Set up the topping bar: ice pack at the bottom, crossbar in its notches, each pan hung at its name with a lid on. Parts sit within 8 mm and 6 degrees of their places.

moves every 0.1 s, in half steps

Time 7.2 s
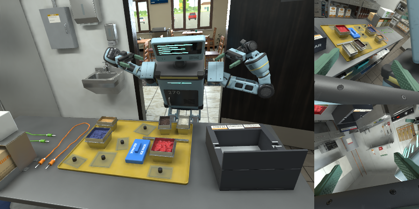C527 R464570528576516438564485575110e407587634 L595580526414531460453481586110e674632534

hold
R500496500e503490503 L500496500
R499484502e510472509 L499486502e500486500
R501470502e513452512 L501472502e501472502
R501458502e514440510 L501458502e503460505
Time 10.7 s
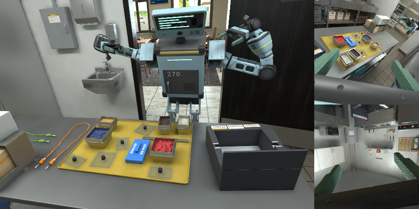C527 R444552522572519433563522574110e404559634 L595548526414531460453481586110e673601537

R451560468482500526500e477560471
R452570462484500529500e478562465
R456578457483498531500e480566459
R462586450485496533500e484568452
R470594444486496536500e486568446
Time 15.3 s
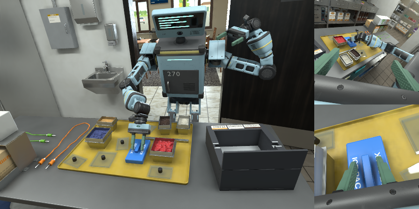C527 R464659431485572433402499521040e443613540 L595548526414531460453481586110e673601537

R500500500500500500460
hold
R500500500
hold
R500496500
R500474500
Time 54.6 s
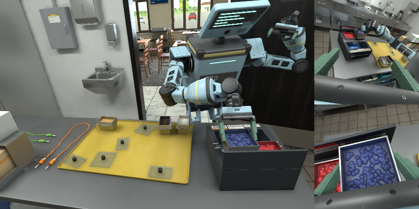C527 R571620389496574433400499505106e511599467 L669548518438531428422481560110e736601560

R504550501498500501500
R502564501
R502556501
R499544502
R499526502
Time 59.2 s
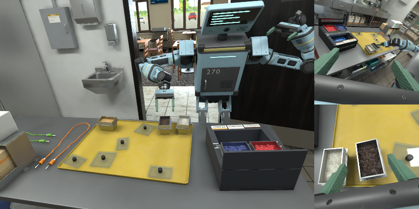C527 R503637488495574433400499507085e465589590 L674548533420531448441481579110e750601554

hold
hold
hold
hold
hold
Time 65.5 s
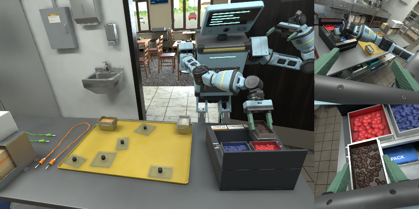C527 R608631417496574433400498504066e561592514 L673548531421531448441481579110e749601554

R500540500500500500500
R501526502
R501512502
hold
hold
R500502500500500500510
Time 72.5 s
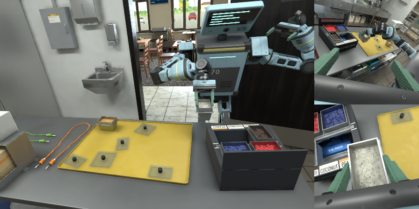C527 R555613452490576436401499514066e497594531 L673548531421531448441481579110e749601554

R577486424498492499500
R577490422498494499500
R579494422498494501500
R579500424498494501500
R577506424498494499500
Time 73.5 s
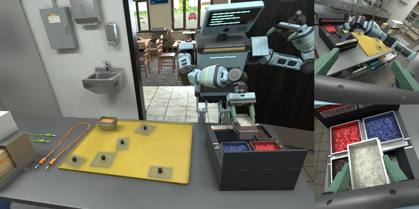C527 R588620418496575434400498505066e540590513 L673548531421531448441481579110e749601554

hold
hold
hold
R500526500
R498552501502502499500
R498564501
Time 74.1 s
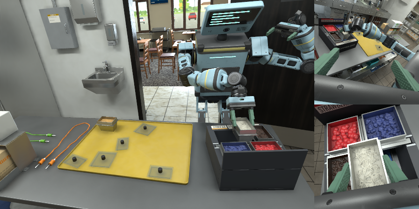C527 R588626419496575435400499505066e541593513 L673548532421531448441481579110e749601554

R500558500
R502546501
R502528501
hold
R499504502
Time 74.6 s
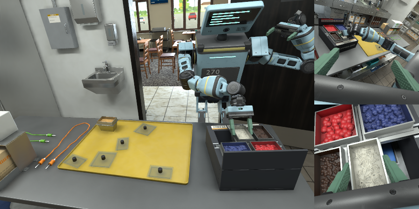C527 R588636418496576435400499505066e541598514 L673548532421531448441481579110e749601554

hold
hold
R498504499500500500510
R498504499500500500505
hold
hold
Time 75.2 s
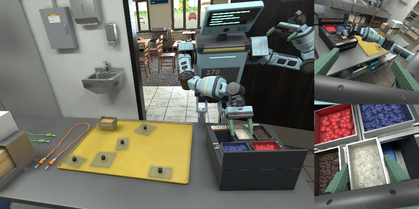C527 R588637418496576435400500505071e541599514 L673548531421531448441481579110e749601554

R500486500
R500460500
R493436504
R476420512500502500500
R449430521500506500503
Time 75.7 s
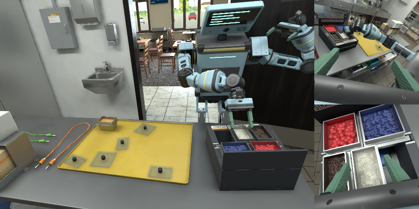C527 R585624420496575434400499506071e537593513 L673548531421531448441481579110e749601554

R423456531500510500500
R405480536500516500503
R398494538500522500500
R398502540499528502504
R397508542499532502500
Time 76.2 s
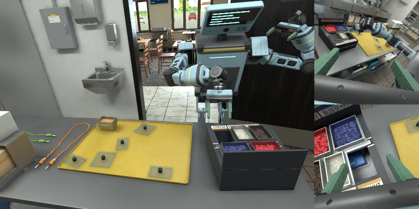C527 R561618430484575436403499523081e516593519 L673548532420531448441481579110e749601554

R397512542500534500504
R398514540500536500500
R400514541500536500500
R399514543500534500500e447502533
R399514543499534502500
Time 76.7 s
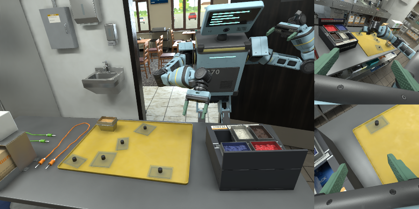C527 R533621441464574443415500553085e501595528 L673548531421531448441481579110e749601554

R399514543499534502500
R399514543500534500500
R399512543500534500500
R400514545499534502500
R400516545501534502500
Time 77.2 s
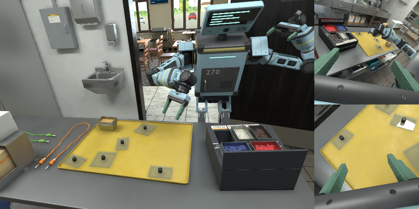C527 R508624452449574455434500575085e489597538 L673548532421531448441481579110e749601554

R401514543500534500500e463482537
R401512543500534500500e463478537
R400512545499534502500e470490535
R402516546501534502500e474500534
R400512545499534502500e476498533
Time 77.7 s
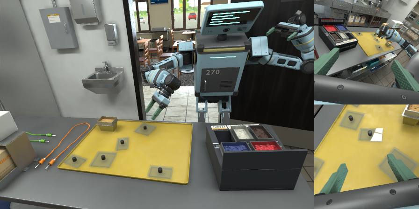C527 R478629466436573476465499594085e480594549 L673548532421531448441481579110e749601554

R402514546500534500500
R402512546500534500500
R404514546499534502500
R404514546499534502500
R405514544499534502500
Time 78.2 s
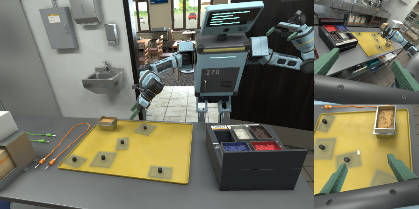C527 R454632478431572496493499600085e475595556 L673548532421531448441481579110e749601554

R405512544499532502500
R405514544502530501500
R405514544502526501500
R407514543499518502500
R417510537499512502500
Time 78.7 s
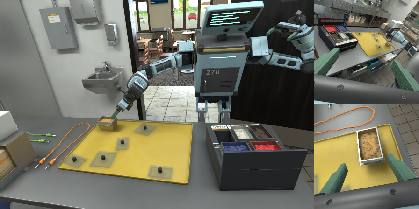C527 R425636492432571516522499597085e474595559 L673548531421531448441481579110e749601554

R434508528500506500500
R460506516
R483502508
hold
hold
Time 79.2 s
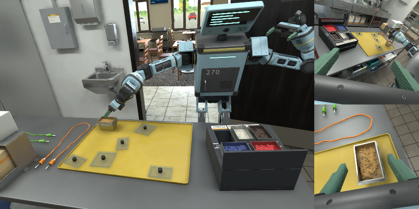C527 R415637496432571518525499597085e473594560 L673548532421531448441481579110e749601554

hold
R481516503499500502500
R464532504501500504500
R467546506
R481552503
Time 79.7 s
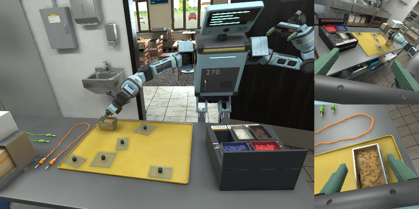C527 R409645497431570519525499597085e474597559 L673548531421531448441481579110e749601554

R491544502
R498532501
R500516500
hold
hold
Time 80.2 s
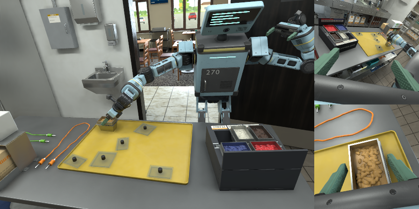C527 R408651497431570518525499597085e475599558 L673548532421531448441481579110e749601554

R500500500500500500460
R500500500500500500460
R500500500500500500460
R500500500500500500460
R502496499500500500490
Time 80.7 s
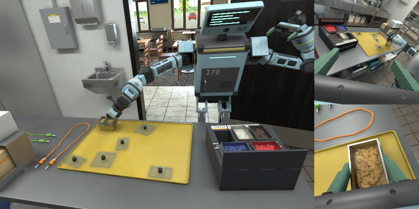C527 R408651497431570518525499597066e475599558 L673548532421531448441481579110e749601554

R505474497500500500490
R514448494500500500490
R545442479500496500500
R576448465500492500500e496480501
R593458455499484502500e497484497
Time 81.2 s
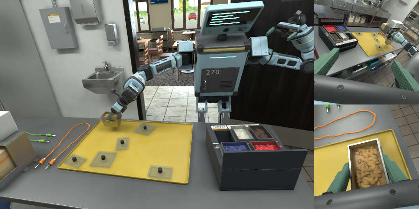C527 R420639492430570515520499598066e474595559 L673548532421531448441481579110e749601554

R596466452499478502500
R599474450500470500500
R599476448500464500500
R599476448500462500500
R600478447500462500500
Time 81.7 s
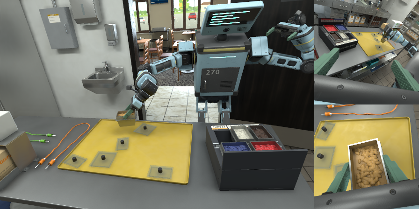C527 R447632478429570493489499599066e474594558 L673548532421531448441481579110e749601554

R602480447500462500500
R601480449500464500500
R601478449500464500500
R601478449500462500500e516492471
R601478449498462499500
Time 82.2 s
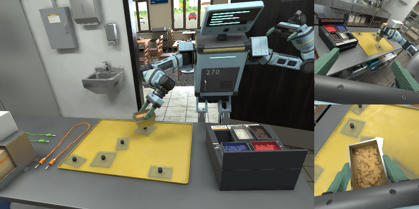C527 R475627463436570469455499590066e478594551 L673548531421531448441481579110e749601554

R601478451498462499500
R603480451500462500500
R603480449499462502500
R603478449498462501500
R604478452500464500500
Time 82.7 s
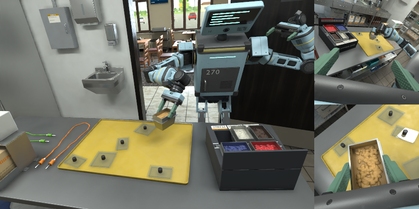C527 R500622450449569449429500571066e485594542 L673548531421531448441481579110e749601554

R604478452500464500500e536488460
R604478452498462499500
R602478453498462499500
R604480454500462500500
R604478452500462500500
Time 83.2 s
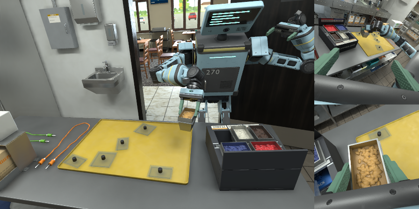C527 R531616436472570434407500538066e496591531 L673548531421531448441481579110e749601554

R606482454498464499500
R605486456498464499500
R605490456500466500500
R603500456500474500500
R598512459498482499500e569496467
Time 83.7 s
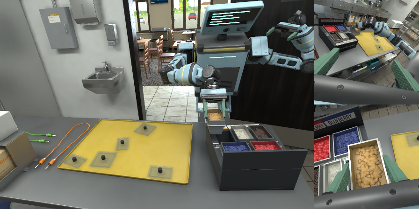C527 R560615423493570429400500509066e512590520 L673548531421531448441481579110e749601554

R571528470498488499500
R540534484
R514526494
R502510499500500500500
hold
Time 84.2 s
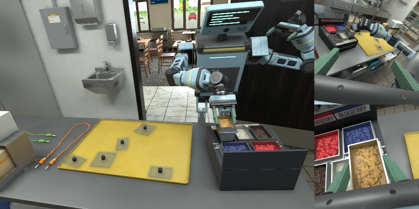C527 R568620419496569428400500505066e521592517 L673548531421531448441481579110e749601554

hold
R499524502502500501500
R497550503504500501500
R498562501
R498556499
R499544502
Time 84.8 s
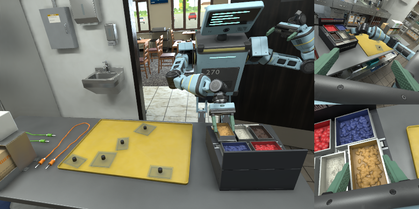C527 R568632419496571429400499505066e521597518 L673548531421531448441481579110e749601554

R501528502
R499510502
hold
hold
R500502500500500500510
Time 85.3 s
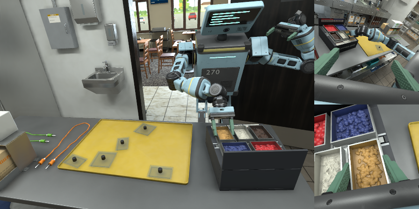C527 R568636420496571429400499505066e521599518 L673548531421531448441481579110e749601554

R500502500500500500505
hold
hold
R500486500
R500462500
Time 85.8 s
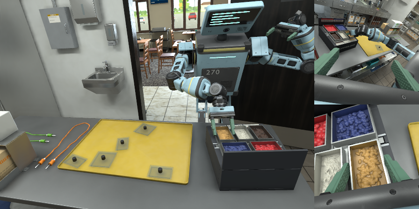C527 R568635420496571429400499505071e521599518 L673548531421531448441481579110e749601554

R491438504
R475424510
R448436515500500500497
R421464524
R405492530500502500493
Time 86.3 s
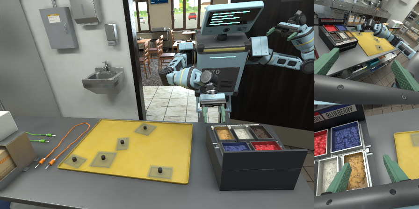C527 R554620424496570429400499505062e511593521 L673548531421531448441481579110e749601554

R401506529500504500500e424500543
R401516529500504500494
R403518529
R403522529500502500493
R403524529500504500500
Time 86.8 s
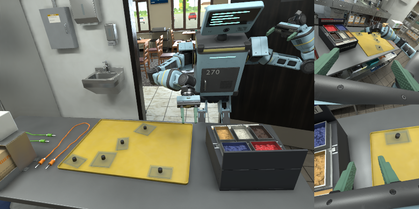C527 R527625432494570429400499508048e492594535 L673548532420531448441481579110e749601554

R403526529500504500496
R403526529500504500500
R403524527500504500500e456496554
R405524528
R403524529500504500500
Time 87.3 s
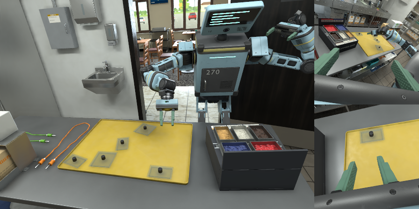C527 R501631441491570429401499512044e479595550 L673548532421531448441481579110e749601554

R403528529
R403524529499504502500
R403524529
R403524529500504500500
R403526529
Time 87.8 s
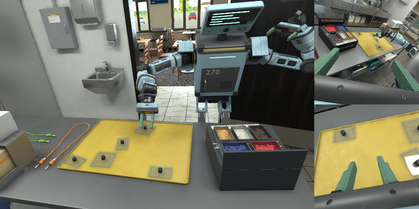C527 R474638449489570430401499515044e472595563 L673548532421531448441481579110e749601554

R405526530500504500500
R405526530e488492528
R403524527500504500500
R403524527
R416524527
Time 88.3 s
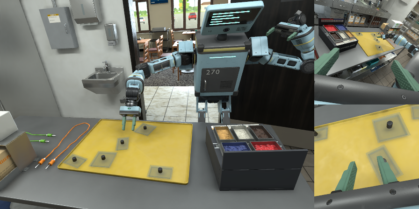C527 R451645456487571430402499518044e469595570 L673548532421531448441481579110e749601554

R434516521
R459510514
R484504504
R498500499
R500500500
hold
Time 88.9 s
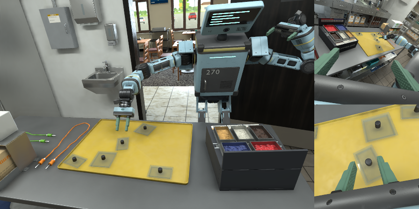C527 R441647459487571430402499518044e469595571 L673548531421531448441481579110e749601554

R499510489499502502500
R498526470
R497544464500502500500
R495558472
R496556484
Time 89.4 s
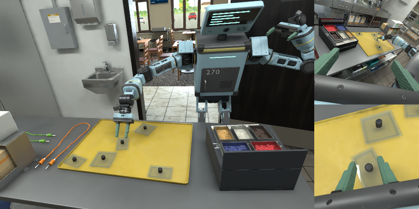C527 R440656453486570430402499519044e473601562 L673548531421531448441481579110e749601554

R499542496
R500524500
hold
hold
hold
R500500500500500500469
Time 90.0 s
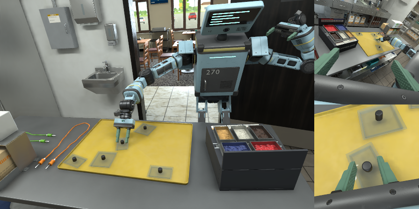C527 R440662453486570430402499519044e475604560 L673548532421531448441481579110e749601554

hold
hold
hold
hold
hold
R502486499500500500493
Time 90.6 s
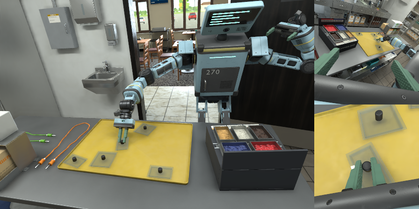C527 R440662453486570430402499519018e475604560 L673548532421531448441481579110e749601554

R507462498500500500504
R526444495
R561444488
R588452481
R597460479500502500500
